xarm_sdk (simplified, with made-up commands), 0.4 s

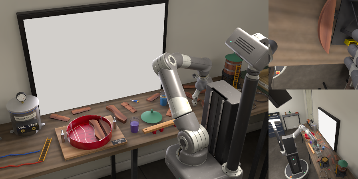R -339 -468 120, -24 -10 -97, -97 -9 24, 135, tips 0 -80 176, 30 78 178, 0 78 179, -30 78 179. Base. Camera 776 955 1226, -34 -79 -51, -92 39 1
arm.set_servo_cartesian([-338.5, -468.5, 120.4, 165.8, -4.2, -83.5])
arm.set_gripper_position(751)
arm.move_thumb(0.0, -80.3, 175.7)
arm.move_index(30.3, 77.7, 178.4)
arm.move_middle(0.0, 77.6, 178.6)
arm.move_ring(-30.3, 77.6, 178.6)
base.move(0.0, 0.0, 0.0)

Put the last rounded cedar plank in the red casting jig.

arm.set_servo_cartesian([-353.6, -469.2, 73.1, 168.6, 0.0, -84.0])
arm.set_gripper_position(755)
arm.move_thumb(0.0, -80.6, 175.5)
arm.move_index(30.3, 78.0, 178.4)
arm.move_middle(0.0, 78.0, 178.6)
arm.move_ring(-30.3, 77.9, 178.5)
base.move(-0.1, 0.0, 0.0)
